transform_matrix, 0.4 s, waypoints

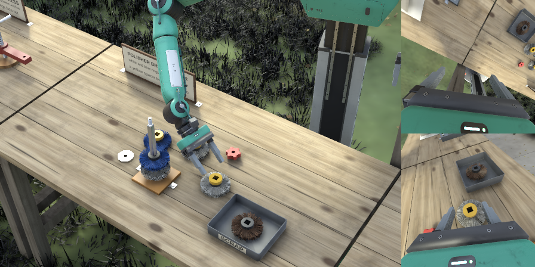R 554 -307 90, 38 69 -61, 87 -49 -1, 66. L 475 250 486, 0 0 -100, 0 -100 0, 110. Camera 1862 149 1518, -69 -26 -68, -32 95 -3
right matrix: 0.302 0.874 0.380 0.554 0.535 -0.485 0.692 -0.307 0.789 -0.006 -0.614 0.090; gripper: 0.066
left matrix: 1.000 0.000 -0.002 0.475 0.000 -1.000 0.001 0.250 -0.002 -0.001 -1.000 0.486; gripper: 0.110

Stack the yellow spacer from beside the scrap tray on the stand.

right matrix: 0.292 0.879 0.377 0.564 0.539 -0.477 0.694 -0.290 0.790 0.001 -0.613 0.045
left matrix: 1.000 0.000 -0.001 0.475 0.000 -1.000 0.000 0.250 -0.001 0.000 -1.000 0.486
